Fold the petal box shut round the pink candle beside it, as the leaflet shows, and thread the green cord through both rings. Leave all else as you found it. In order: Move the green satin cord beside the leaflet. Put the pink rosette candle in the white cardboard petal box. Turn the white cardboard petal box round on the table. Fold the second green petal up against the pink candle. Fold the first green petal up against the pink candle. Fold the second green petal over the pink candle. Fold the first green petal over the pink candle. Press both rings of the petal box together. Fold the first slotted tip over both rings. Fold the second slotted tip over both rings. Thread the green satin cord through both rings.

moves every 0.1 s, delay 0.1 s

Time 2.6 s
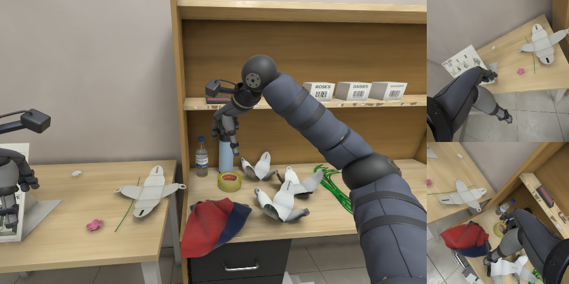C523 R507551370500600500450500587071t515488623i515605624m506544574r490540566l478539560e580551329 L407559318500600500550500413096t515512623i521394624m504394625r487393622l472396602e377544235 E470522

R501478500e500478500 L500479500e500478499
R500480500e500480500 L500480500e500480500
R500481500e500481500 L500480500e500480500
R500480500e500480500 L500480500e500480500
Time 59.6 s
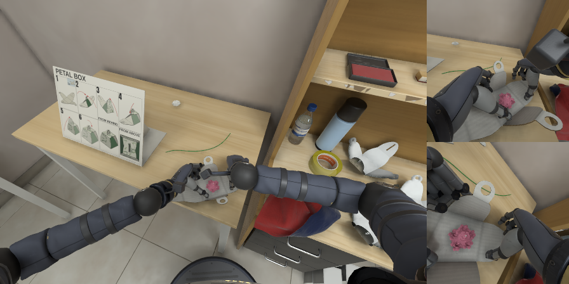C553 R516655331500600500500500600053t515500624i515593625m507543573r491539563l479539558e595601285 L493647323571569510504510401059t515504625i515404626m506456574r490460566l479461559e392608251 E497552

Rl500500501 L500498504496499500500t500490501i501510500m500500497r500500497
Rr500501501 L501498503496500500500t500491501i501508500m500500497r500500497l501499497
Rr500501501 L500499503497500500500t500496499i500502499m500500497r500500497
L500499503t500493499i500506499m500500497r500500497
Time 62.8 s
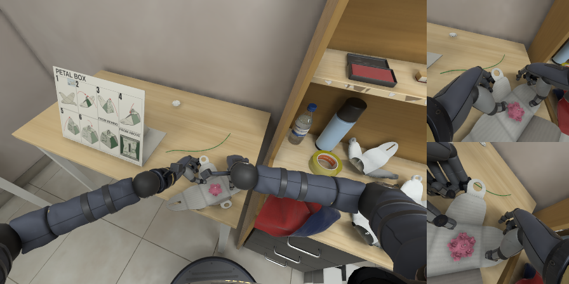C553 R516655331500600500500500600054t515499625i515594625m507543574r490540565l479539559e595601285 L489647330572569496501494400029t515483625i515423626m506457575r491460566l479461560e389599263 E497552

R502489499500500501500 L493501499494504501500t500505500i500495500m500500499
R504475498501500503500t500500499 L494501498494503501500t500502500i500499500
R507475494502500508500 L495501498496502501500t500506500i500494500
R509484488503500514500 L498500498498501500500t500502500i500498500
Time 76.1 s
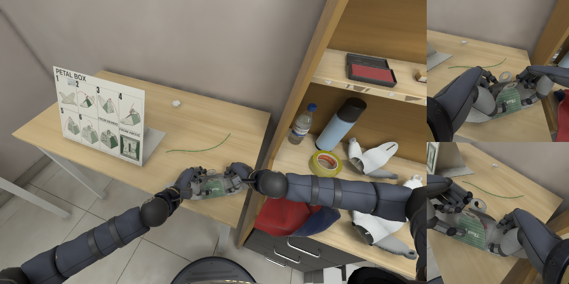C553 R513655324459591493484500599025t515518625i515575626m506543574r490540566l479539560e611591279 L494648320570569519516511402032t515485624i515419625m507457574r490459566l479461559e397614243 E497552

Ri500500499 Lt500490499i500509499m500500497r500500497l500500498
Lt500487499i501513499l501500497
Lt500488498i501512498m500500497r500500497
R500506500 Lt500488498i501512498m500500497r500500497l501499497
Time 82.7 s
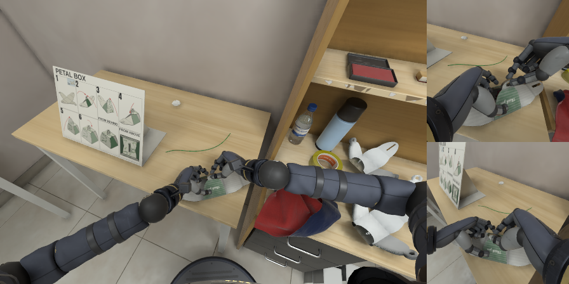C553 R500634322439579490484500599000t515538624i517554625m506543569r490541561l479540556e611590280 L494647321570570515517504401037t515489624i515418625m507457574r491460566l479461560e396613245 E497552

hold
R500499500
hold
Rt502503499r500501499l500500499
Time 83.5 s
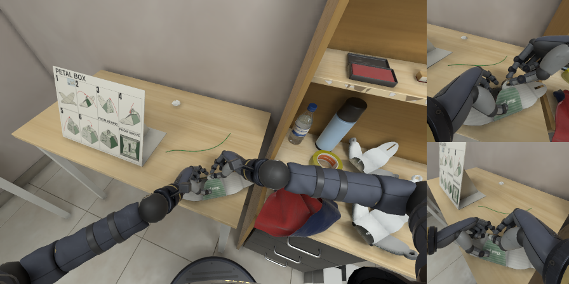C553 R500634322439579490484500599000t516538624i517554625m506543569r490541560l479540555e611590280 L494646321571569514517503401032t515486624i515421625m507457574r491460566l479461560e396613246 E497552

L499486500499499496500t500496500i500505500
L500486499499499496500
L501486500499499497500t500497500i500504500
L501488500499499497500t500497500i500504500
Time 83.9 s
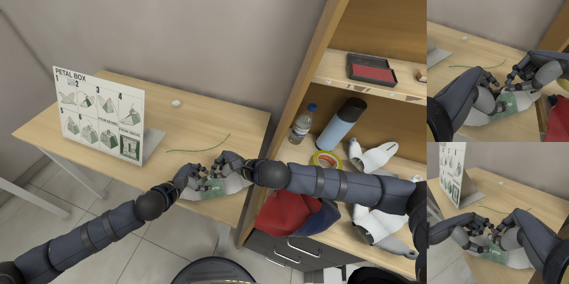C553 R500634322439579490484500599000t516538624i517554625m506543569r490541560l479540555e611590281 L494640321574565515518501402026t515482624i515426625m507457574r491460566l479461560e395612246 E497552

L501493500t500496500
Lt500496500i500503500
L500500500t500496500i500504500
Lt500496500
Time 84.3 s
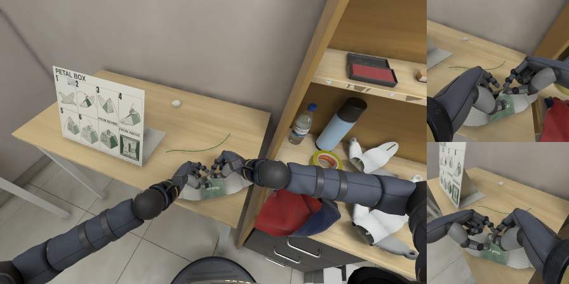C553 R500634322439579490484500599000t516538624i517554625m506543569r490541560l479540555e611590280 L494638321575564515519500402020t515478624i515430625m507457574r491460566l479461560e395612246 E497552

Li500503500
Lt500497500i500503500
Lt500497500i500503500
Lt500496500i500504500
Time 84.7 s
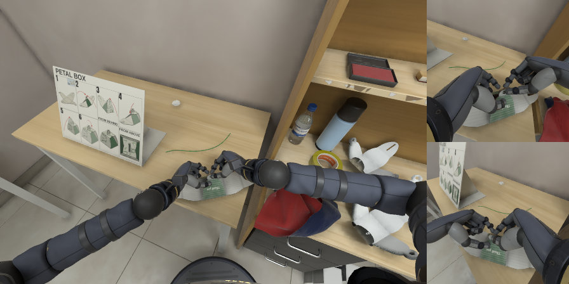C553 R500634322439579490484500599000t516538624i517554625m506543569r490541560l479540555e611590280 L494639321575564515519500402014t515475624i515434625m507457574r491460566l479461560e395612246 E497552

Li500504500
Lt500496500i500504500
Lt500496500i500504500
Li500504500
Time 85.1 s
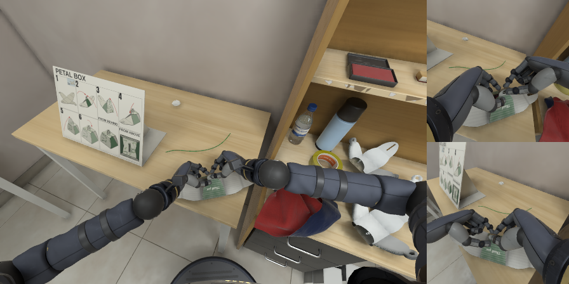C553 R500634322439579490484500599000t516538624i517554625m506543569r490541560l479540555e611590280 L494639321575564515519500402008t515470624i515438625m507457574r491460566l479461560e395612246 E497552

Lt499497500i500504500
Lt499496500i500504500
Li501504500
Lt500496500i500504500
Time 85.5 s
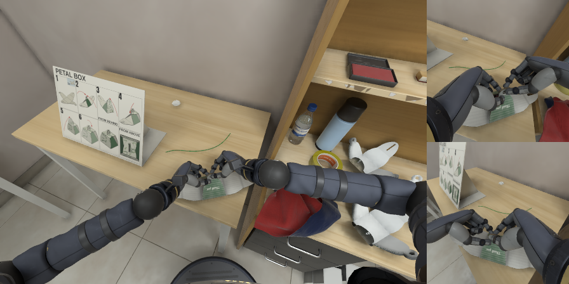C553 R500634322439579490484500599000t516538624i517554625m506543569r490541560l479540555e611590280 L494639321575564515519500402001t515466624i516443625m507457574r491460566l479461560e395612246 E497552

Lt500496500i500505500
Lt500496500i500505500
Lt500496500i500500499
Lt500499500i500502500
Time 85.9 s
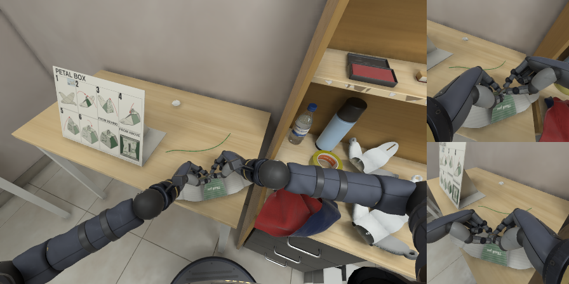C553 R500634322439579490484500599000t516538624i517554625m506543569r490541560l479540555e611590280 L494639321575564515519500402000t515463625i516446626m507457574r491460566l479461560e395612246 E497552

Lt501496498i501506498l500500499
Rt500502500i500498500 Lt501492497i502512496m500500497r500500498l500500498
Rt500501500i500499500 Lt501489496i502513495r500500497l501500497
Rt500499500i500501500 Li502511496m500500497
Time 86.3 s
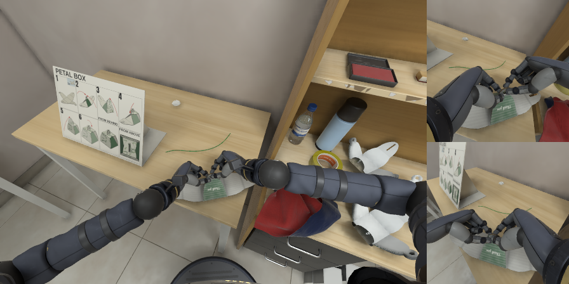C553 R500634322439579490484500599000t516537624i517554625m506543569r490541560l479540555e611590280 L494639321575564515519500402000t515462624i517448625m507457572r491460564l479461558e395612246 E497552

Rt500498500i500503500 Lm500500497r500500497l501499497
Rt500497500i500504500 Lm500500497r500500497
Rt500497500 Lm500500497l500500498
Lm500500497r499500497l500500498
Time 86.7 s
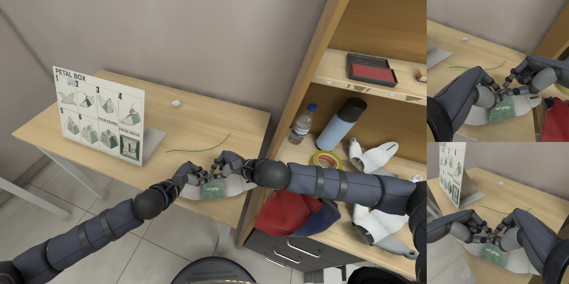C553 R500634322439579490484500599001t516534624i517557625m506543569r490541560l479540555e611590280 L494639321575564515519500402000t515462624i517448626m507457568r491460561l479460555e395612246 E497552

hold
Lt502490497m500500497r500499497l500499498
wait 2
Lm500499498r499499499l500499499
R503500500
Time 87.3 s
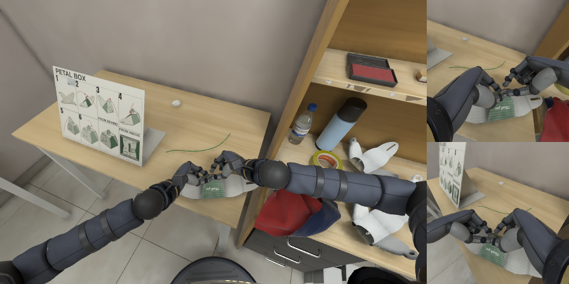C553 R500634322439579490484500599002t516533624i517558625m506543569r490541560l479540555e611590280 L494639321575564515519500402000t515462624i517448626m507457565r491459557l479460552e395612246 E497552

R517498503
R531498507500500501500 Lm500499499r500499499l500499499
R539501512500500503500i499502500m500500501r500500501 L499499502
R541506515499501504500m500500502r500500502l500500502 L498500504
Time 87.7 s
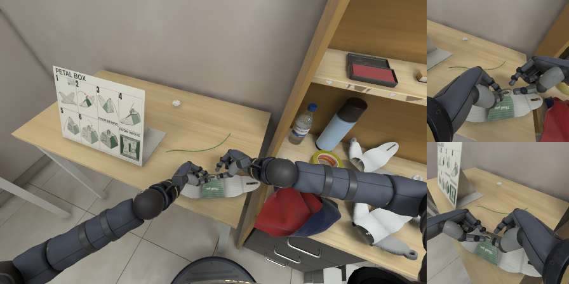C553 R509634324439578490484500599002t516533624i517558625m506543569r490541560l479540555e619584276 L494639321575564515519500402000t515462624i517448626m507455563r490458556l478458551e395612246 E497552

R542509517499501504500t499499500i499503500r500498503l500499503 L495500507
R542510518499500505500m500500502r500498503l500499504 L493500509
R541511518499500505500m500500502r500499503e513474496 L491500511
R538513516500501504500m500500502e509475501 L491500511
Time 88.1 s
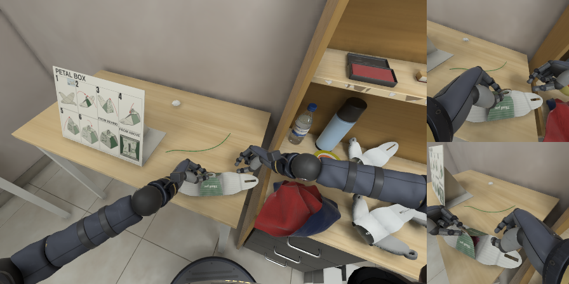C553 R526637332433574489485500599004t515533624i516560625m506543571r490539564l478539558e626574271 L492638324575564515519500402000t515462624i517448626m507455563r490458556l478458551e393610248 E497552

R532516513500501503500m500500502e504481505 L492499511
R526520509499500502500m500500502r500501501e500489507 L492500510
R518523506 L493500508
R511522503r500500501 L496500505
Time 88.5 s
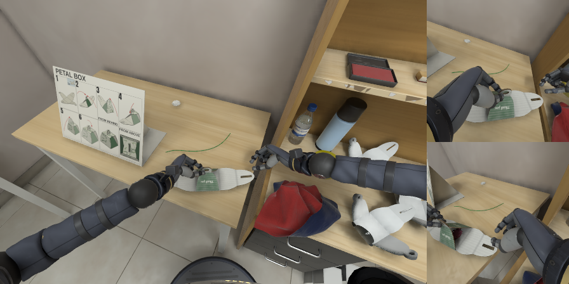C553 R539645337430571490486500599004t515533624i516561625m506543574r490540565l478539559e626568274 L488638329575564515519500402000t515462624i517448626m507455563r490458556l478458551e391608250 E497552

R505514500500500500500
L499500501
L500499500
hold
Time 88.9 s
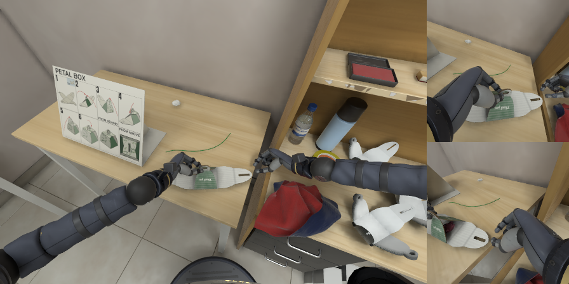C553 R541649337430571490485500599004t515533624i516561625m506543574r490540566l478539559e626569275 L488638330575564515519500402000t515462624i517448626m507455563r490458556l478458551e391607250 E497552

R499501499500501500500
R498506494500503501500 L500500500
R498511489500505501500
R499513487500506500500e500535466
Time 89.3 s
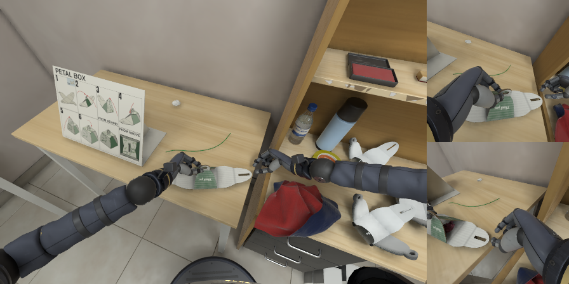C553 R540651335429570491488501599004t515533624i516561625m506543574r490540566l478539559e626576268 L488638330575564515519500402000t515462624i517448626m507455563r490458556l478458551e391607250 E497552

R493510490501506499500e496532472
R486507494501504499500e492529481
R484502498500502500500 L499502500
R488496500 L500503500
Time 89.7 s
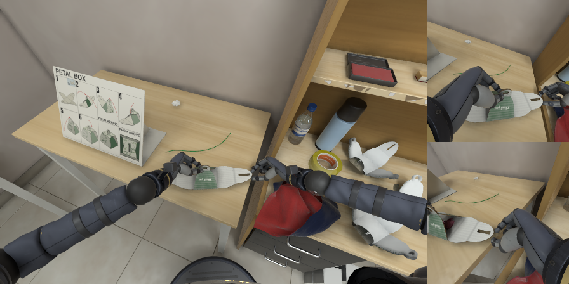C553 R537655332430571496495500600004t515533624i516561625m506543574r490540566l478539559e624588260 L488638330575564515519500402000t515462624i517448626m507455563r490458556l478458551e391607250 E497552

R489484500 L500503500
R488475499 L500502500
R487471499
R485470499
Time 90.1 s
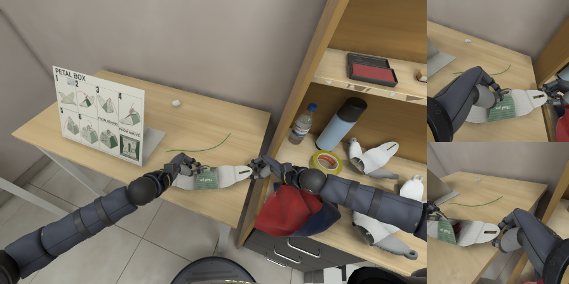C553 R532648332430571497495500600004t515533624i516561625m506543574r490540566l478539559e624587260 L488639330575564515519500402000t515462624i517448626m507455563r490458556l478458551e391608250 E497552

R482473499 L500501500t503490497r500499500
R479475500
R475479499
R473481499
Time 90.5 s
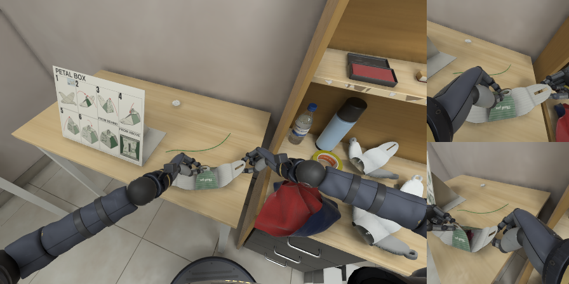C553 R524636331430571497495500600004t515533624i516561625m506543574r490540566l478539559e622589262 L488639330575564515519500402000t515462624i517448626m507455563r490457556l478458551e391608250 E497552

R471485499
R470487499500500499500
R469491499500500497500
R470494499500500496500
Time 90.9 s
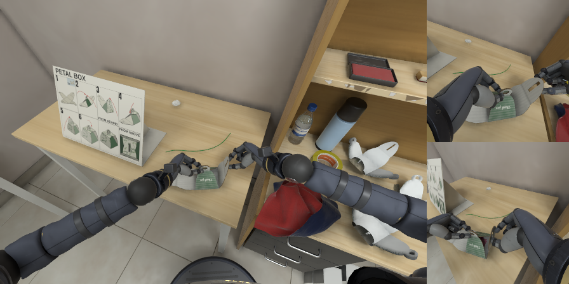C553 R512630331430572496495500600004t515533624i516561625m506543574r490540566l478539559e614597267 L488639330575564515519500402000t516462624i517448626m507455563r490457556l478458551e391608250 E497552

R472498499501500496500
R477500499501500497500e480511512
R487500499
R496500500
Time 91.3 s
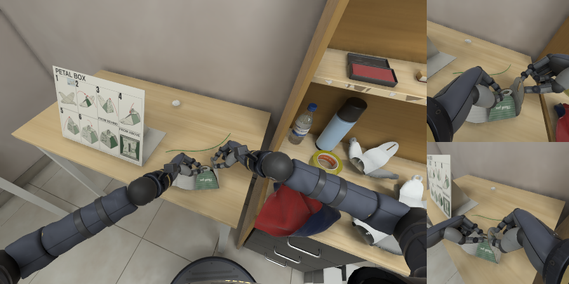C553 R501630330434575497495500600004t515533624i516561625m506543574r490540566l478539559e607602272 L488640330575564515519500402000t516462624i517448626m507455563r490457556l478458551e392608250 E497552

hold
hold
R495501499500500499500
R491502499500499498500
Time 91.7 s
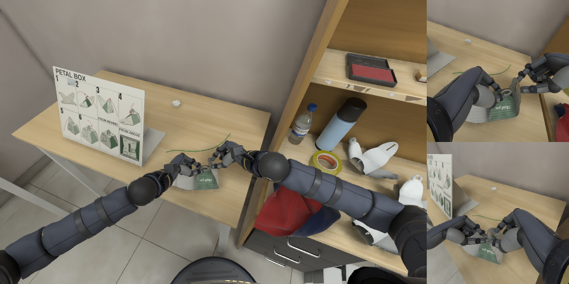C553 R500630330434575497495500600004t515533624i516561625m506543574r490540566l478539559e606602272 L488640330575564515519500402000t516462624i517448626m507455563r490457556l478458551e391608250 E497552

R489502500500499497500
R489502500500499497500
R489503500500499497500
R490503499500499497500
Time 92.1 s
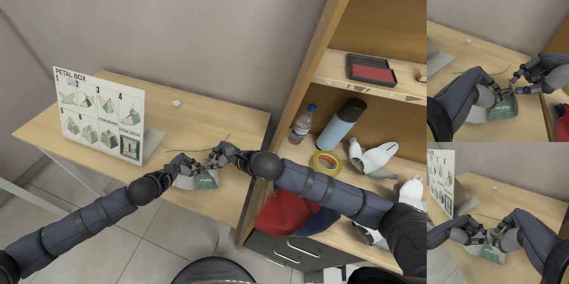C553 R496631330437578496494500600004t515533624i516561625m506543574r490540566l478539559e601604275 L488640330575564515519500402000t516462624i517448626m507455563r490457556l478458551e391608250 E497552

R493502499500500497500
hold
R500500500500500500500i499501500
R500500500
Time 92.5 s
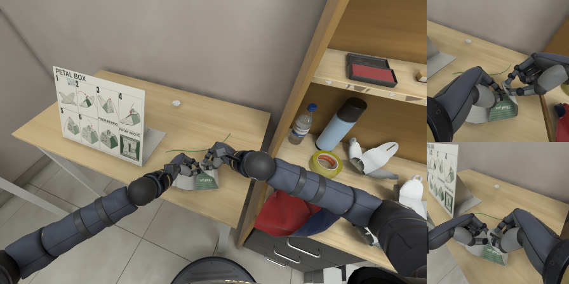C553 R494632330440580496494500600004t515533624i516561625m506543574r490540566l478539559e599605276 L488640330575564515519500402000t516462624i517448626m507455563r490457556l478458551e392608250 E497552

hold
hold
hold
R498502500500499499500 Lt502493498i501508497
R496503500500498497500t501499501 Lt501496499i501505498
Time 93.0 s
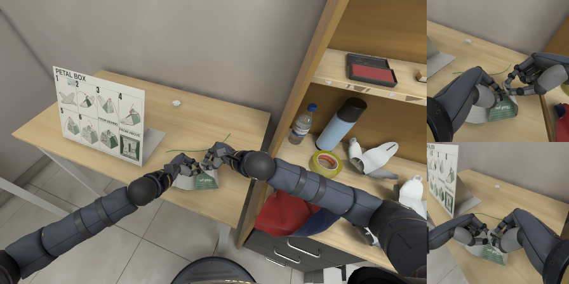C553 R494632330440580496493500600004t515533624i515561625m506543574r490540566l478539559e599605276 L488640330575564515519500402000t516462624i517448626m507455563r490457556l478458551e392608250 E497552

R495503500500499496500 Lt500498499i500502499
R495503500500499497500 Lt500501500i500499500
R497503500500500498500 L499500500t501502500i500498500
R498502500t500500499 L497500500t501503500i500497500
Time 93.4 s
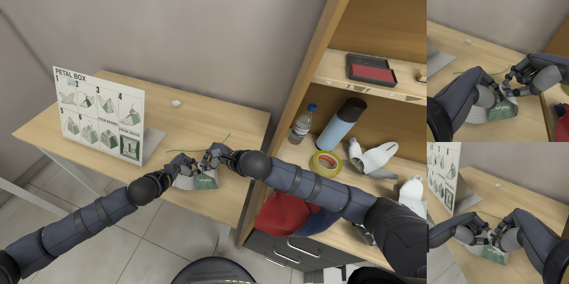C553 R492633330443582495491500600005t515532625i515562625m506543574r490540566l478539559e597605278 L488640330575564515519500402000t515463624i516446626m507455563r490457556l478458551e392608250 E497552

R498502500500500499500 L492500499t501504500i500496500
R498502500500500498500 L486499499t500505500i499493500m500501505r500501502l501502502
R498503500501500497500 L477498498t499502500m500501504r500502506l500501503e481483496
R497504500501500496500 L469498497500501501500t499501500m500501508r500501505l501502506
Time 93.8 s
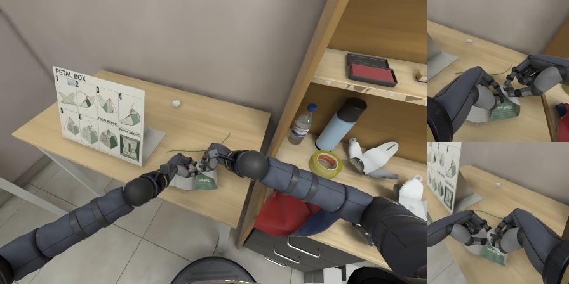C553 R491634330445583495492500600005t515532624i515561625m506543574r490540566l478539559e595606279 L483640329575564515519500402004t516468624i516441626m507456565r490458557l478459552e387604248 E497552

R496506500500500496500 L461499497499502502500m499500504r500501503l500501503
R496506499500500496500i500500501 L456500497499504503500m499499504r500500502
R497507499500500496500i500499500 L453501497500505503500m500500502r500500502l500501503
R498508500500500497500m500500499r500500499 L452502497500505504500m500500502r500500502l501501504
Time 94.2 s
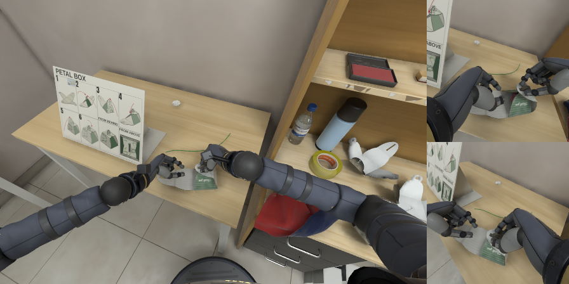C553 R490636330450586496492500600005t515532624i515562626m506543574r490540566l478539559e592607280 L466639328573567511515500401006t515468624i516438626m506456571r490459562l478460556e374589245 E497552

R499509500t500500501i500500499m499500500r499500500 L454505498499505504500m500500502r500500502l501501503
R500509499i500501500m500500501 L458509498499504503500m500500502r500500502
R501506500m500500501 L468516498m500500502r500500502
L480521498500501501500
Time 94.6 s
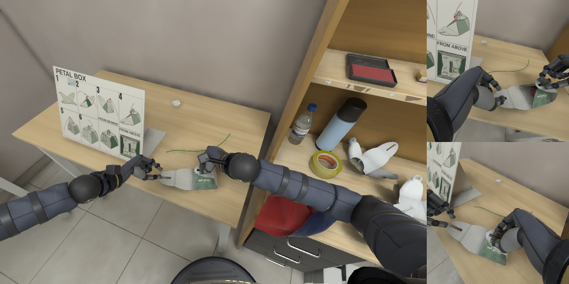C553 R490639330451587496492500600004t516533624i516561625m506543575r490540566l478539559e592608280 L448642326571570507509500400006t515468624i516438626m506456573r490459564l479461559e368576244 E497552

L491515499r500501501
Rt498499500r501500500
hold
hold
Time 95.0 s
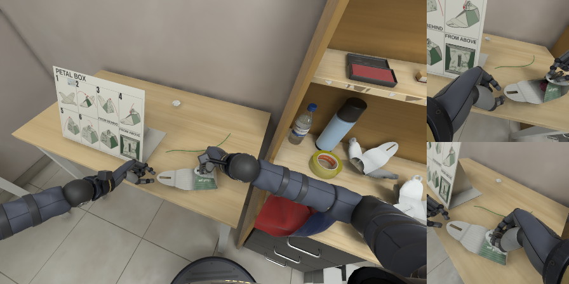C553 R490639330451587496492500600004t516533624i516561625m506543575r490540566l478539559e592607280 L444647326570571506508500400006t515468624i516438626m506456574r490460566l479461559e368576244 E497552

Rt497499500 L500500500
Rt497497500i499502500
R502500500500500504500t497496500
R504498500499501508500t497496500
R509498500499501513500i500501500e519497487
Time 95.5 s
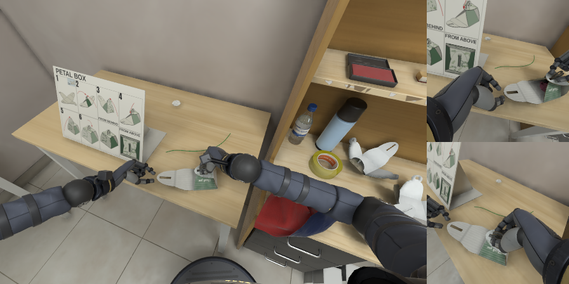C553 R491639330447585495492501600008t514530624i515563625m506544575r491540566l478539559e594608278 L444647326570571506508500400006t515468624i516438626m506456574r490460566l479461559e368576244 E497552

R513499501499500517500 L501501500
R515502501499500518500t501501500 L501507500
R514503501499500516500 L501513500
R508504500499500510500 L505513501
